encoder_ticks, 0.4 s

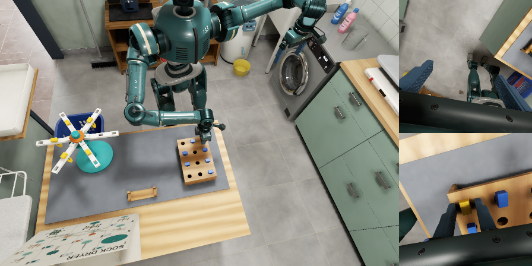R joints 69 30 -85 98 -109 87 -5, 441 -99 84, 0 0 -100, 95 -31 0, 34. L joints 139 53 -110 92 120 -109 39, 414 301 463, 0 0 -100, 0 -100 0, 110. Torso joints 480. Base. Camera 847 -429 1070, -39 29 -87, 49 87 7
2829,2394,1081,3166,806,3033,1996,34,3631,2652,800,3099,3410,805,2495,110,480,0,0,2048

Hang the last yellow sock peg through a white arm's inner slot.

2829,2394,1081,3166,806,3033,1996,0,3631,2652,800,3099,3410,805,2495,110,480,0,0,2048
